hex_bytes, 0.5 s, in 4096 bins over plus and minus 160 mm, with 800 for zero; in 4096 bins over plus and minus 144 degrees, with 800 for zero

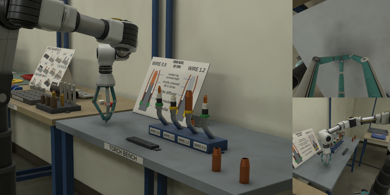R -177 454 2119, 0 100 0, 97 0 -25, 5, tips 0 -8 198, 8 5 199, -9 5 199. Base. Camera 482, 0 17 99, 100 -1 0

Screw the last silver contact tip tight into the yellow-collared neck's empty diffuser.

67BA98375800800780F1D800800800800800800800800800800800800
